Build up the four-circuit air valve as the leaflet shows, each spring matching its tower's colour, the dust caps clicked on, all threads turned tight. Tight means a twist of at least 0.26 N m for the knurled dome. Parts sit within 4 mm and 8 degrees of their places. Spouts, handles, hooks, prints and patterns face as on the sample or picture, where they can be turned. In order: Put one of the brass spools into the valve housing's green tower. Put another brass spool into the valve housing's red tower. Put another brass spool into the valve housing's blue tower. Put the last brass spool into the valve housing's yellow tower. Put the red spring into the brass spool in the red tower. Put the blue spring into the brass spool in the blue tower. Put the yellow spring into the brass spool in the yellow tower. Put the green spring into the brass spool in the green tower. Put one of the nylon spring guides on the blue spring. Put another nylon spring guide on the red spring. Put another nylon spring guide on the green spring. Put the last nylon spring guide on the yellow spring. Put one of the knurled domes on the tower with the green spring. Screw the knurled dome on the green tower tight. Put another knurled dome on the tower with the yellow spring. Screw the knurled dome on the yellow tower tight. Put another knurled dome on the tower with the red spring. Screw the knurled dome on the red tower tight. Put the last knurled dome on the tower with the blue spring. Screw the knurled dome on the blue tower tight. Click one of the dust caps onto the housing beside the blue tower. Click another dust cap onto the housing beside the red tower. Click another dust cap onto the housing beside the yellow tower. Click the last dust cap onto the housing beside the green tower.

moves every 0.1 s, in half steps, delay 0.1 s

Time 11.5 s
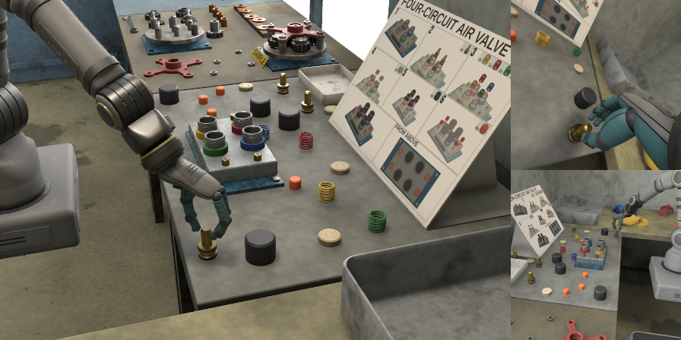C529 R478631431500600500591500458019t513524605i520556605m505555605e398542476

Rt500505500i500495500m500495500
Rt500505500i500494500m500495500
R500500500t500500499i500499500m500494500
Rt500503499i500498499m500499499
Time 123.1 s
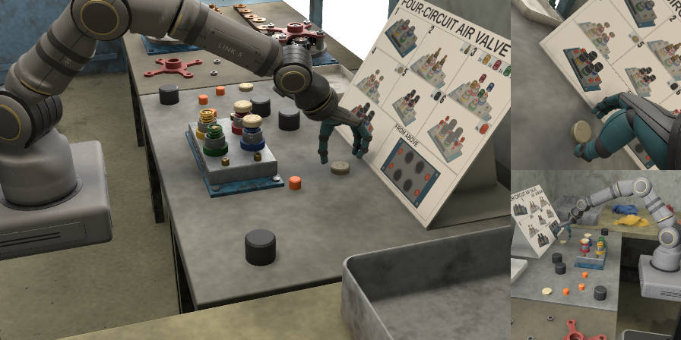C529 R537635496500600500594500535055t513505604i520573605m505574605e441558476

R500500500
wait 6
R500508500t500505500i500495500m500495500
R500518500
R500526500t500505500m500495500
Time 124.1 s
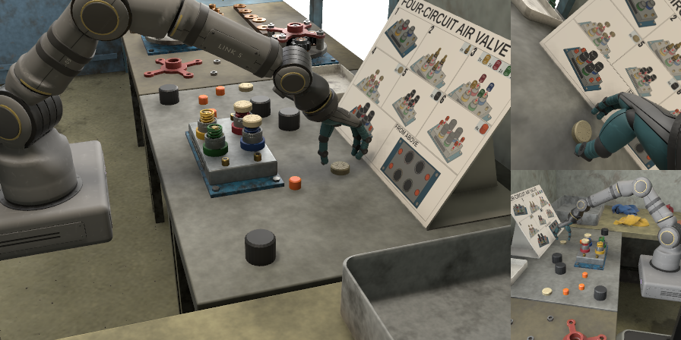C529 R537636496500600500594500535051t513507604i520570605m505571605e441558476

R500526500t500505500i500495500m500495500
R500522500t500504500i500495500m500495500
R500514500t500504500i500495500m500495500
R500508500t500504500i500494500m500495500
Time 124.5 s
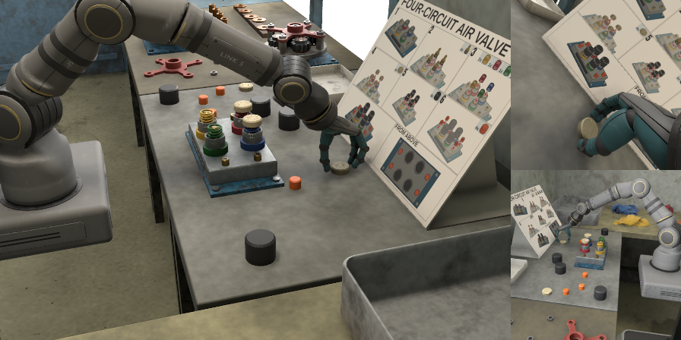C529 R537640496500600500594500535039t513513604i520565606m505565605e443560476

Rt500504500i500494500m500495500
Rt500504500i500494500m500495500
Rt499500500i500496500m500495500
Rt500501500i500498500m500499500
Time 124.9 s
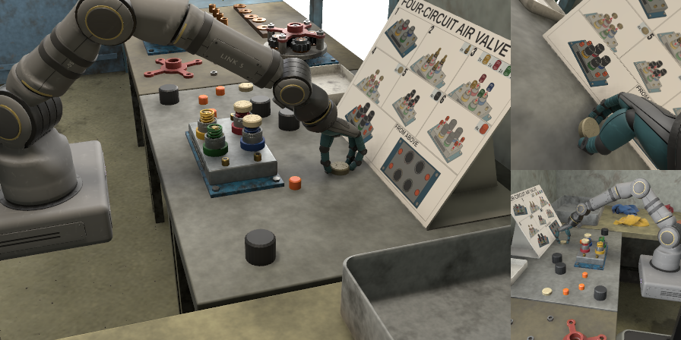C529 R537641496500600500594500535032t513515605i520559606m505560606e443560476

Rt500506499i499497499m500498499
Rt501512498i499496498m500497498
Rt501513498i499495499m500496499
Rm500496499
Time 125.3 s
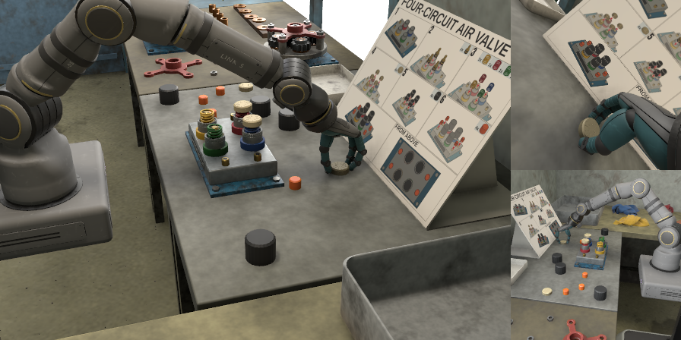C529 R537641496500600500594500535030t513515604i520558605m505559605e443560476

Rt501512498i499494499m500495499
R502496500
R502490500
R498472500500504500500
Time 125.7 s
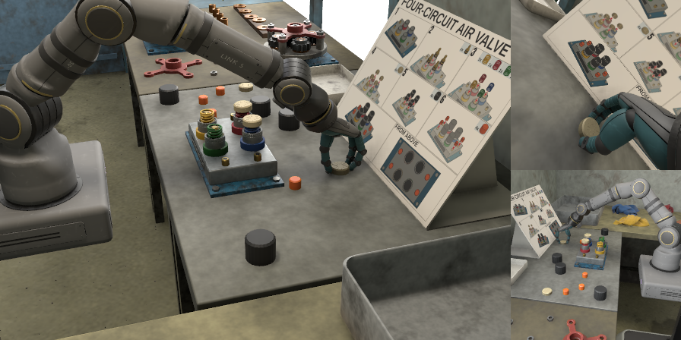C529 R537641496500600500594500535030t513516604i520558606m505559605e443560476

R494450501500512500500
R482428501500522500500
R465408503500534500500
R438406504502542502500
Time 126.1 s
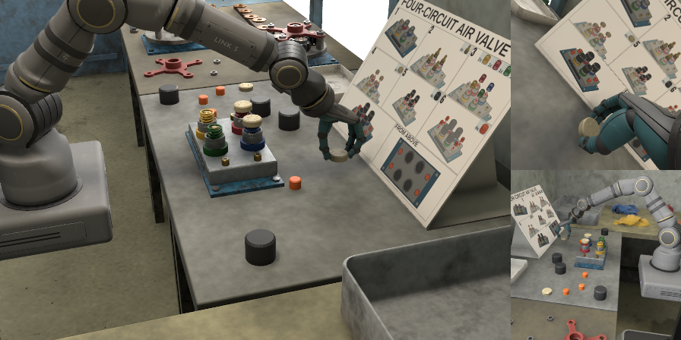C529 R535632496500600500596500528030t513516604i520558606m505559605e440556478

R413412506502546500500
R393428506500546500500
R379446505500548500500
R371458506500548502500
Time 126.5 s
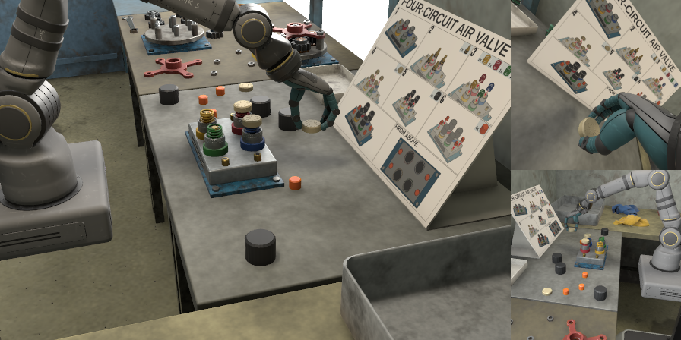C529 R520618497501600501600499502030t513516604i520558606m505559605e423545487

R369466505500548502500
R369472505500546502500
R371478506500546502500
R379488505500548502500
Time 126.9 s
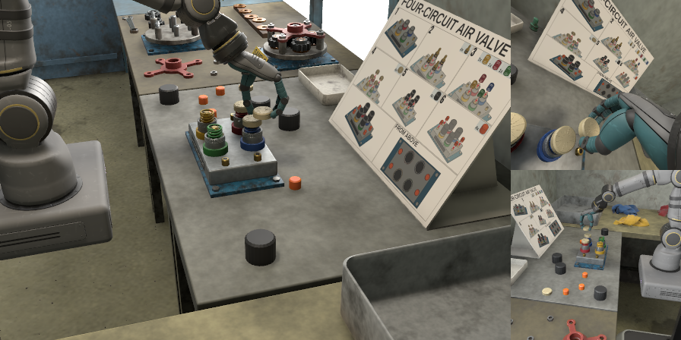C529 R498612498501600501597500474030t513516604i520558606m505559605e402540487

R393500506500548502500
R416514504498544502500
R444524503498536502500
R469526500500524502500
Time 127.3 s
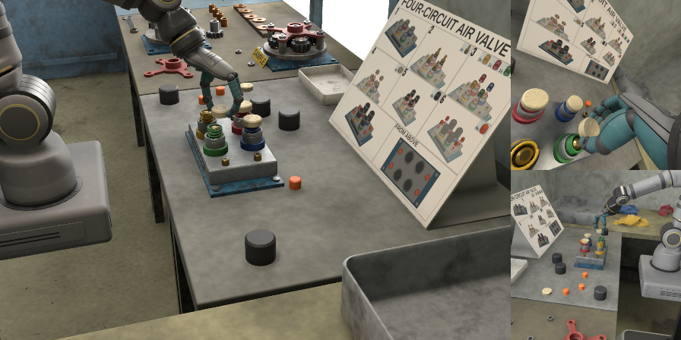C529 R480612499501600501586500450030t513516604i520558606m505559605e386541486

R488520500
R496512499
R500506500500502502500
hold
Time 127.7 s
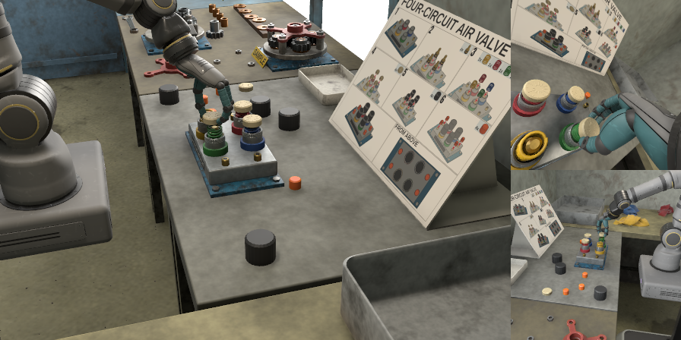C529 R478615499501600501582500443030t513516604i520558606m505559605e385541486

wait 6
R502500498
hold
hold
R502502498
R505504497
R507508497
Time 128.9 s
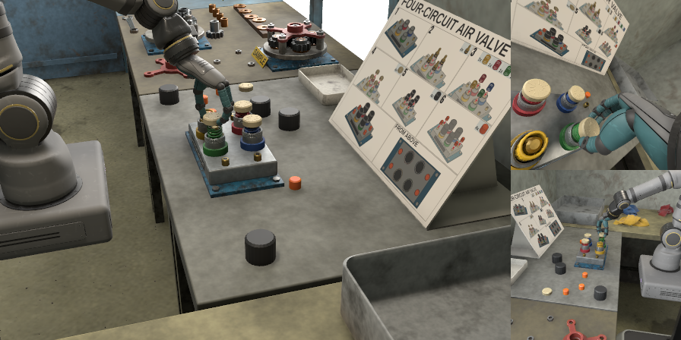C529 R478616499500600501582500443030t513516604i520558606m505559605e386541486

R505510497
R502510498
R502512498
R502512500
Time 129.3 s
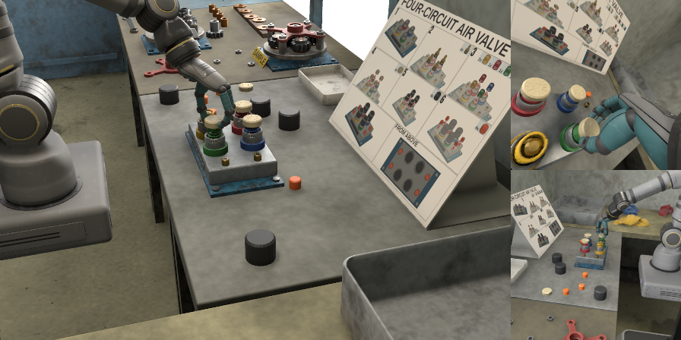C529 R478617499500600501582500443030t513516604i520558606m505559605e387540487

R502512500
R502508500
hold
hold
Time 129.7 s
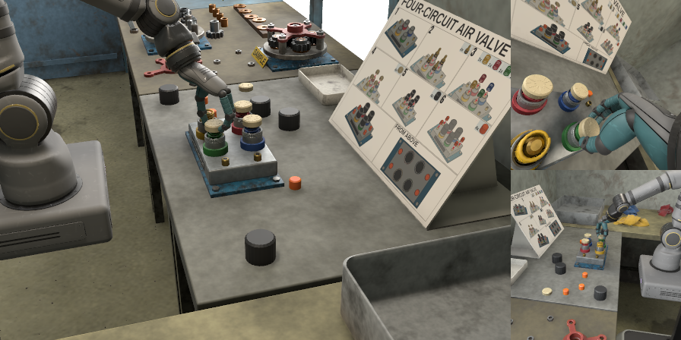C529 R478619499500600501582500443030t513516604i520558606m505559605e388540487

hold
R500500498500498500500t500506499i500497499m500497499
R500500498500496500500t500501500i500499500m500499500
Rt500499500i500501500m500501500
Rt500499500i500502500m500502500
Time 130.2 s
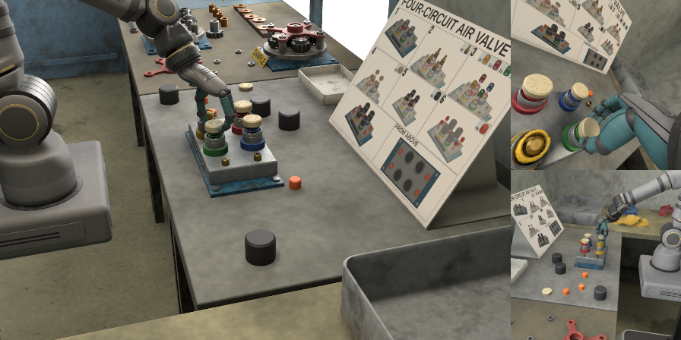C529 R478619499500600501582500443031t513515604i520559605m505559605e388540487

R502500500500498500500t500498500i500503500m500503500
Rt500497500i500503500m500503500
Rt500495500i500507500m500506500
Rt500498500
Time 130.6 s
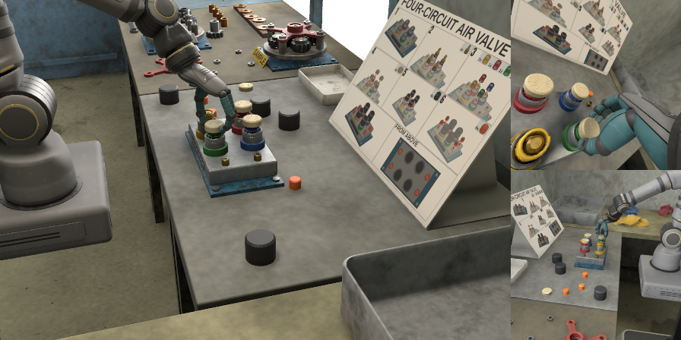C529 R478619499500600501583500444036t513513605i520562606m505562606e387540487

R502496500t500498500i500505500m500505500
R500490500t500495500i500507500m500508500
R501478504
R502466511
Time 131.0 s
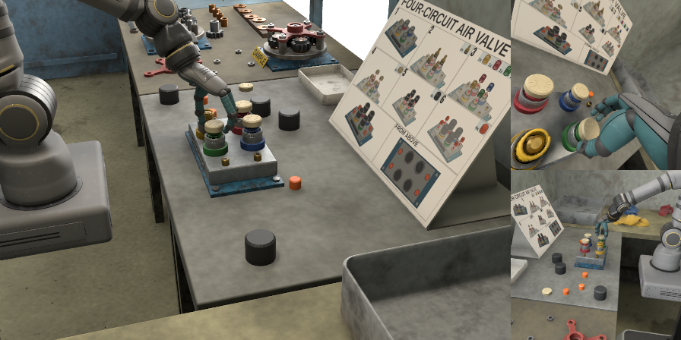C529 R478619499500600501583500445047t513509605i520569606m505569606e387540487

R506460534500494500500
R510466563500482500500
R513478592500464500500
R515492613500446500500
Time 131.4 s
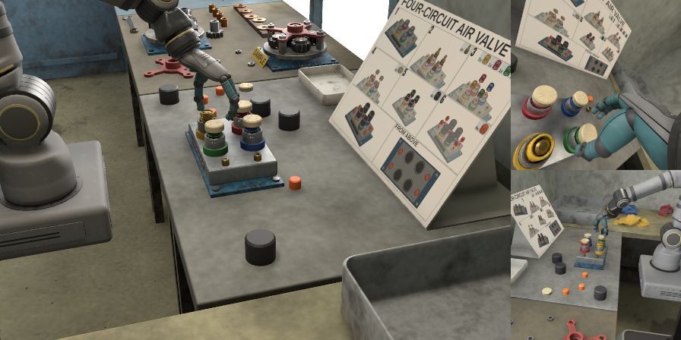C529 R479613504500600501585500448055t512506605i520573606m505574606e387540486

R516502625500432500500
R518508630500426500500
R517510632500424500500
R517512632500424500500
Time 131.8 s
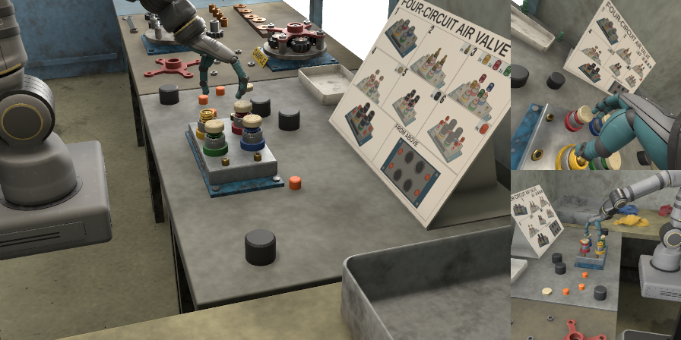C529 R481612524500600500598500480055t513506605i520573606m505574605e392540487

R517514634502422500500
R517514634502422500500
R517514632502422500500
R519512632502424498500
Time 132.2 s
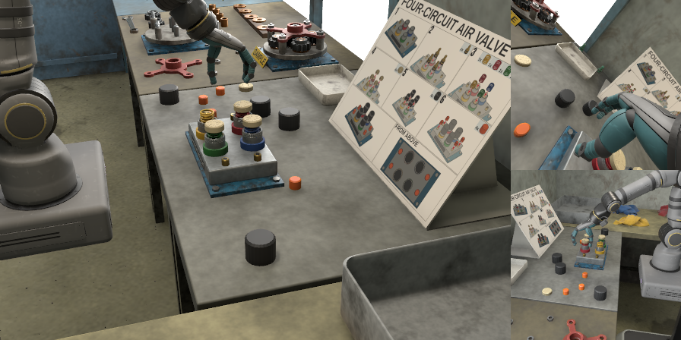C529 R484615547499600499597501525055t513506605i520573606m505574606e402540491

R519514632502424498500
R519514632502424498500e599534533
R517516632502422500500
R520516630502422500500
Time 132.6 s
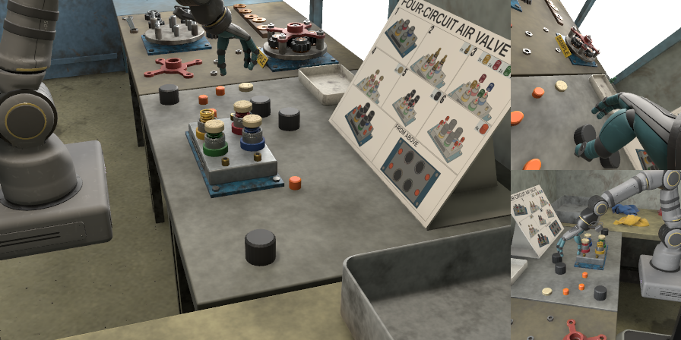C529 R487617570500600499577501564055t513506605i520573606m505574605e417544498

R518526628502422500500
R518540620502424498500
R515556601502424498500
R512568576502424500500
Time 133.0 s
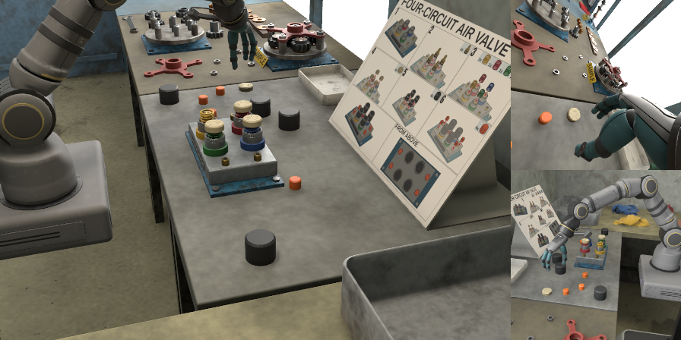C529 R489621591500600499541501591055t513506605i520573606m505574605e436556505

R509568547502430500500
R506560523502442500500
R502544509502460500500
R502526502
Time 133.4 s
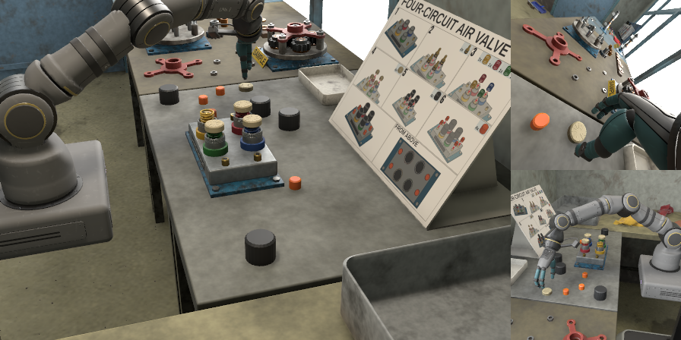C529 R491632602500600499500501600055t513506605i520573606m505574605e448575513

R500512498
R500504498
R500500498
hold
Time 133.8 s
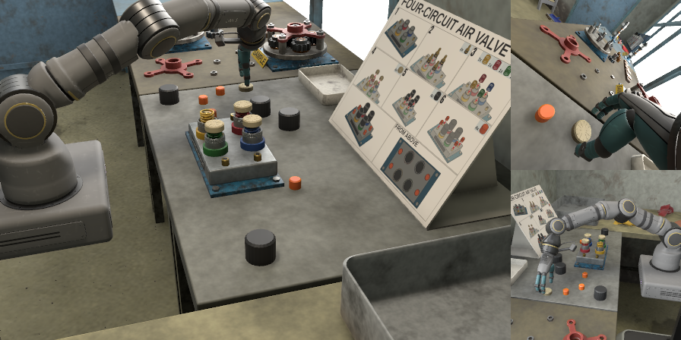C529 R491635602500600499491501600055t513506605i520573606m505574605e450579514

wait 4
R498498498
hold
hold
R500498498
hold
hold
R500508498t500505500i500496500m500495500
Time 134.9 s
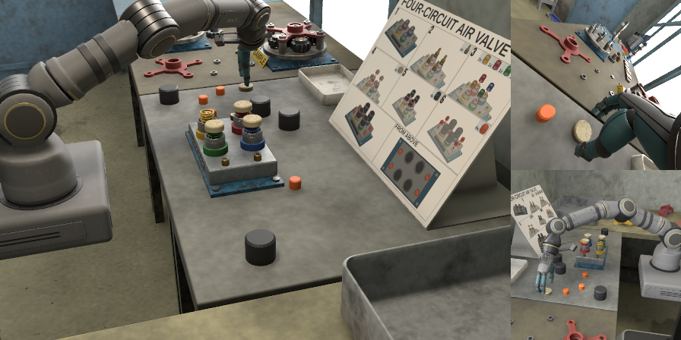C529 R491635602500600499491501600055t513506605i520573606m505574605e450579514

R500516498
R500524498t500505500i500496500m500495500
R500524498t500504500i500495500m500495500
R500520498t500504500i500495500m500495500
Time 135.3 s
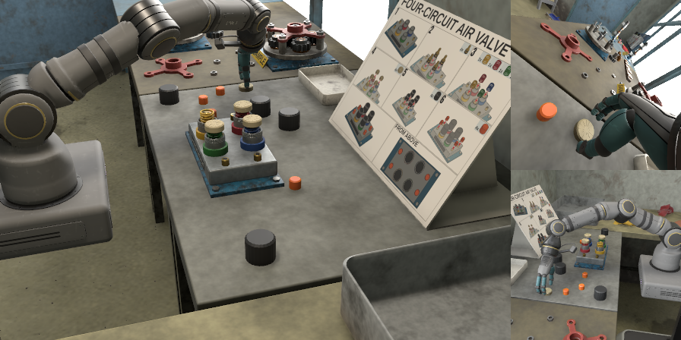C529 R491638602500600500491500600046t513510605i520569606m505569606e450579514

R500514498t500504500i500495500m500494500
Rt500504500i500494500m500494500
Rt500504500i500494500m500494500
R500500498t500504500i500494500m500494500
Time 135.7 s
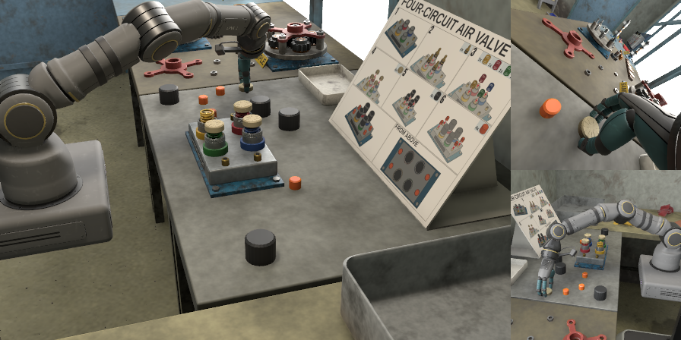C529 R491641602500600500491500600035t513514605i520563606m505562606e451580514

Rt500499500i500499500m500494500
Rt500504499i499498499m500498499
Rt501509498i499496499m500498498
Rt501513498i499494499m500497498
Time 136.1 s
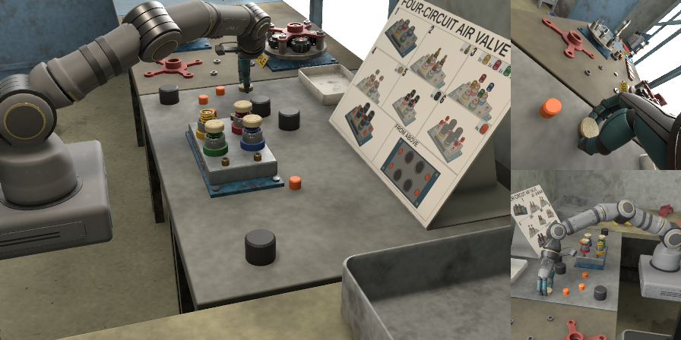C529 R491641602500600500491500600032t513514605i520559606m505558606e451580514

hold
Ri499493499m500495499
Rt500511498
R500496498
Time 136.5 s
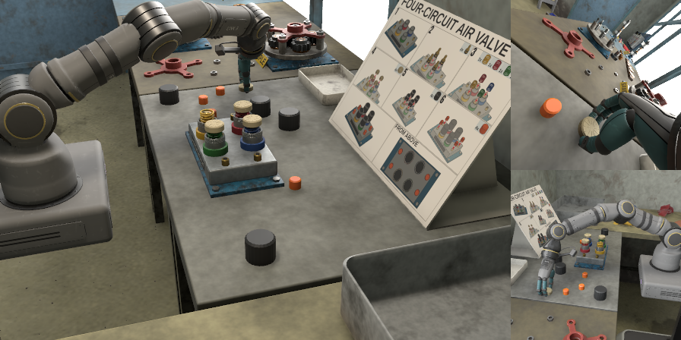C529 R491641602500600500491500600030t513516604i520559606m505559605e451580514

R500488498
R501472496500506500500
R500448492500520500500
R495430475500540500500
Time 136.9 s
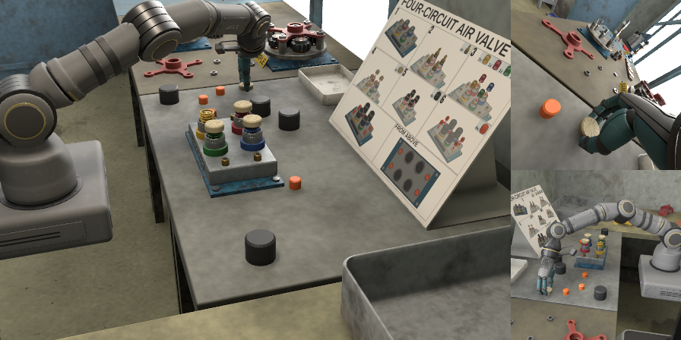C529 R491639602500600499492501600030t513516604i520559606m505559605e451579514

R489418451500560500500
R483422421500576498500
R479434396500582498500
R477452377500586500500
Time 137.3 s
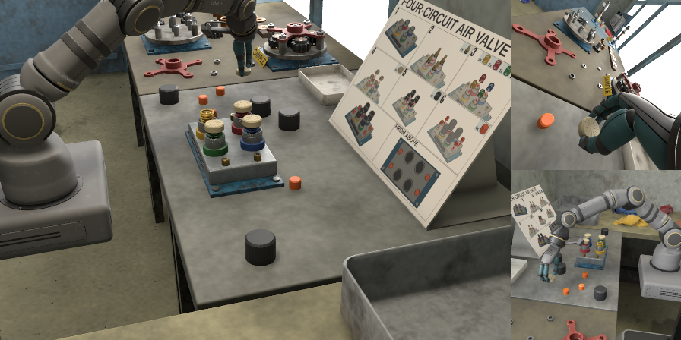C529 R489627596500600499522501598030t513516604i520559606m505559605e443563507

R476466369502586500500
R475476365502586500500
R473480364500586500500
R473480366500586500500
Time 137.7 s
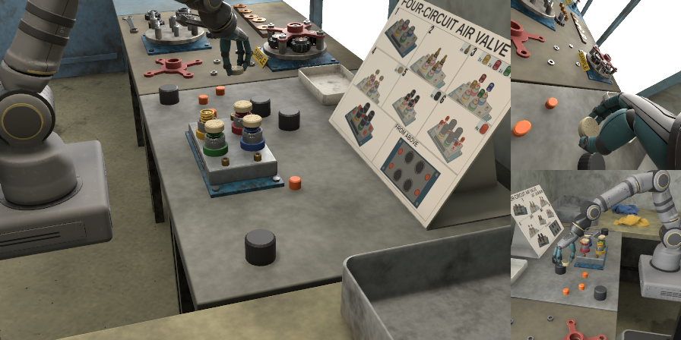C529 R485620575501600500566499575030t513516604i520559606m505559605e421545499

R473482366500586502500
R475482367500586502500
R475482367498586502500
R474482369498586500500
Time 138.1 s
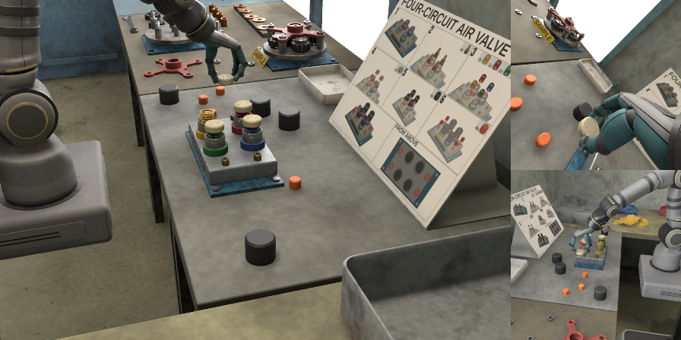C529 R480617552500600501594500534030t513516604i520559606m505559605e403540492

R474484371498586500500
R477488377498586500500
R480492390496586501500
R483498411496578501500
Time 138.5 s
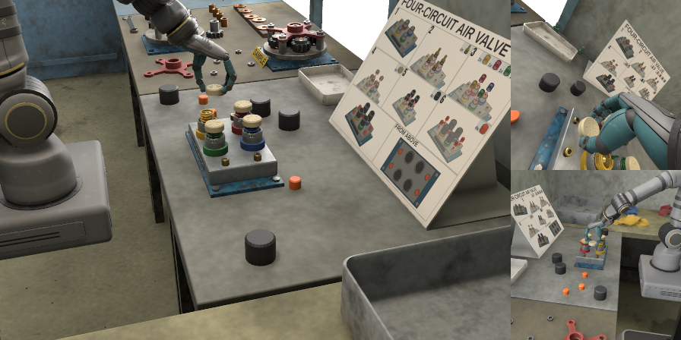C529 R476614531501600502599499484030t513516604i520559606m505559605e391540487

R489502433498564502500
R492506456498544502500
R497508475498524502500
hold
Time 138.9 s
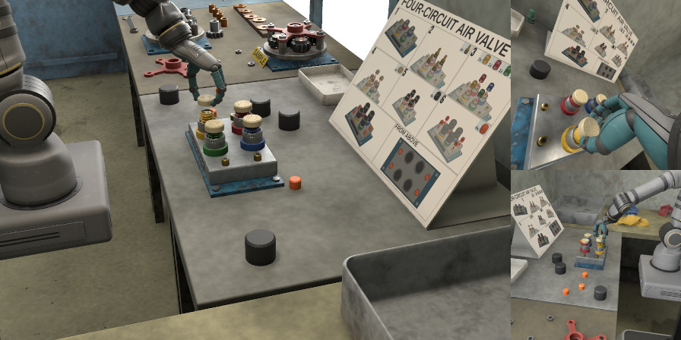C529 R473615518501600501585500447030t513516604i520559606m505559605e389540487

hold
hold
hold
hold
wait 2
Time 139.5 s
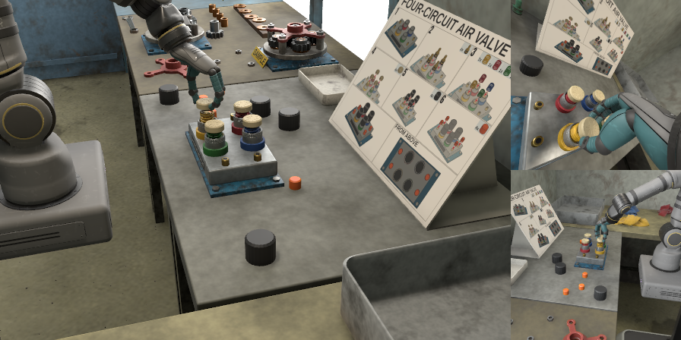C529 R473615516500600500582500443030t513516604i520559606m505559605e390540487

hold
R502502500
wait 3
R502500498
R502502498
R504506499
R504510499
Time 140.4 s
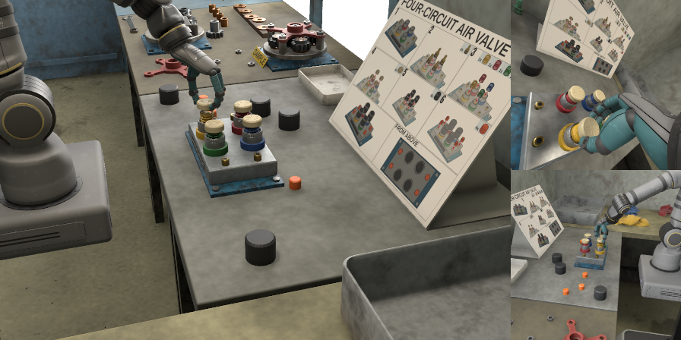C529 R473616517500600500582500443030t513516604i520559606m505559605e390540487

R502512498
R502512498
R500512500
R502512500
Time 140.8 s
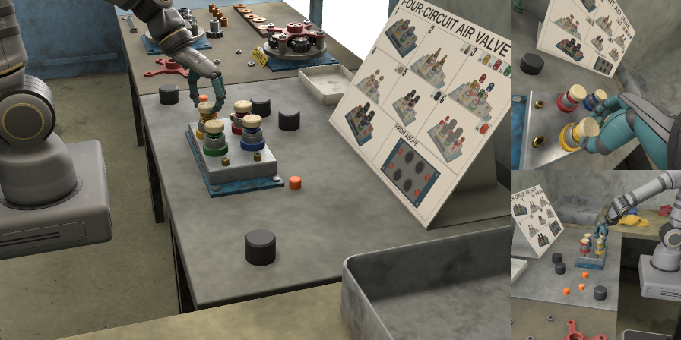C529 R473617516500600499582500443030t513516604i520559606m505559605e391540487

R502512500
hold
hold
hold
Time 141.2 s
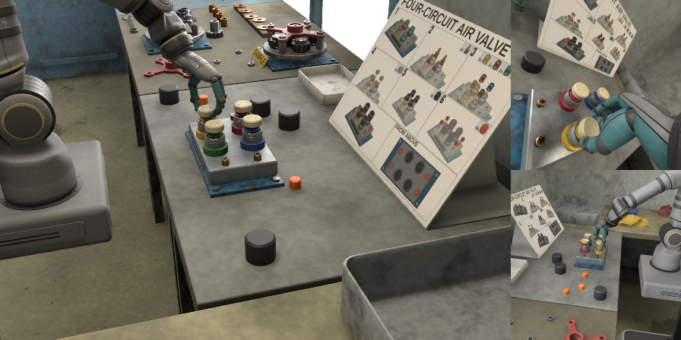C529 R474619517500600500582500443030t512516604i520559606m505559605e392540488

R500502498500498500500t500506499i500497499m500497499
R500500498500496500500t500499500i500499500m500499500
Ri500501500m500501500
Rt500499500i500502500m500502500
Rt500499500i500503500m500503500
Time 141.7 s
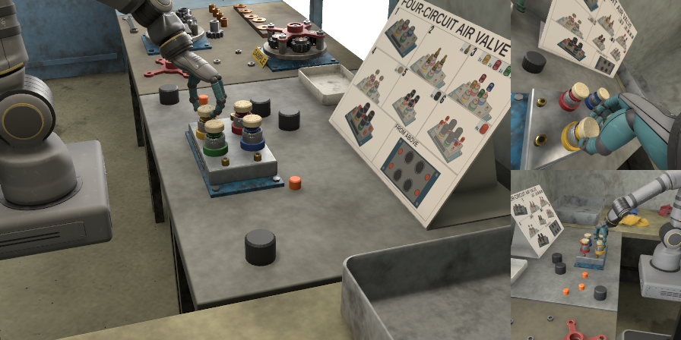C529 R473619516500600500583499445032t512514604i520560606m505559605e392540488

Rt500497500i500503500m500503500
Rt500495500i500507500m500507500
Rt500497500
R502496500t500498500
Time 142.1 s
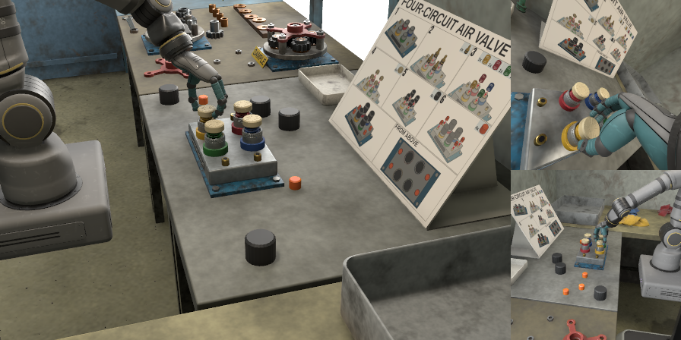C529 R473619516500600500583499445042t512511604i520566606m505565606e392540488

R502488500t500494500i500507500m500507500
R503478494t500489500i500511500m500511500
R505466483
R514464460
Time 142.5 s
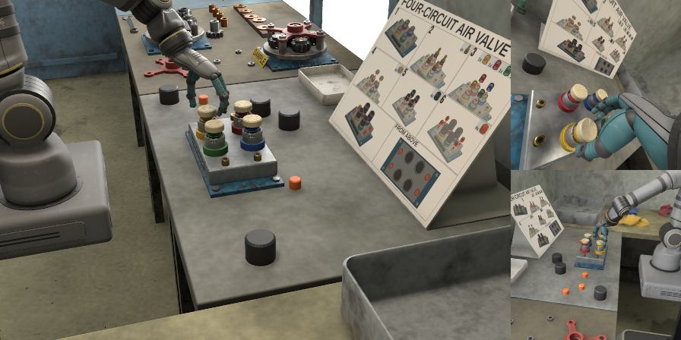C529 R474617516500600500583499445059t512503605i520576606m505575606e391540487

R522470429
R529484402
R535496382
R537504373
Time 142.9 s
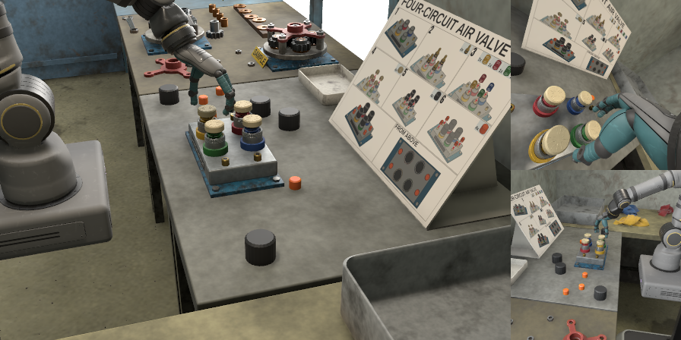C529 R477613504500600500583500445066t512500604i520579606m505578605e387540485

R538508367500502500500
R538510365
R540510365
R540510365
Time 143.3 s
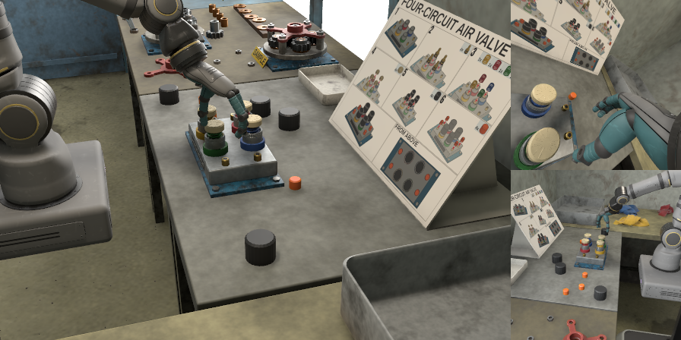C529 R483614482500600500583500444066t512500604i520579606m505578605e386540485

R540510365
R538510365
R538512365498502500500
R538516367
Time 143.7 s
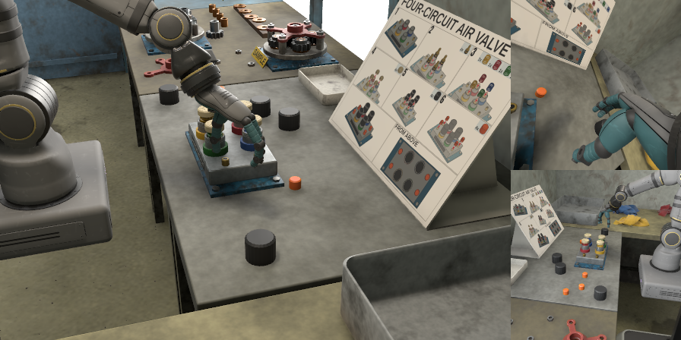C529 R490616459500600501583501444066t512500604i520579606m505578605e394540484

R537522371
R535532382
R529544402
R522550427
